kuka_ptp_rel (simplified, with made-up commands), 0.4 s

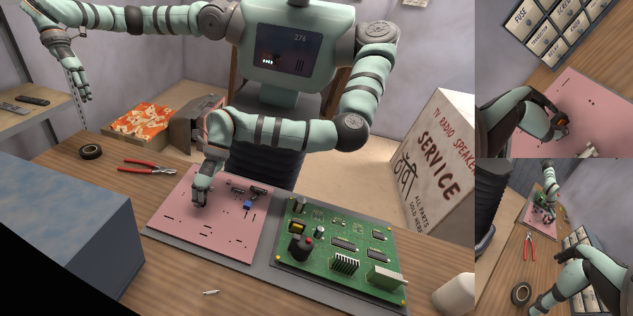R joints 2 80 18 88 144 -102 -31, 399 -500 201, -1 0 -100, 51 86 0, 81, tips 13 -10 103, 18 89 104, 3 90 105. L joints 73 12 -75 83 58 -102 120, 494 -89 39, 0 1 -100, -100 -1 0, 17, tips 13 -19 105, 13 -60 105, 5 -37 63. Torso joints 222. Camera 888 86 525, -76 -18 -62, -32 94 11

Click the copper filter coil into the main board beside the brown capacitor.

L: GRIP(8.5)
L: SET_thumb({thumb_x 0.1, thumb_y -6.9, thumb_z -0.1})
L: SET_index({index_x -0.9, index_y 4.3, index_z 0.0})
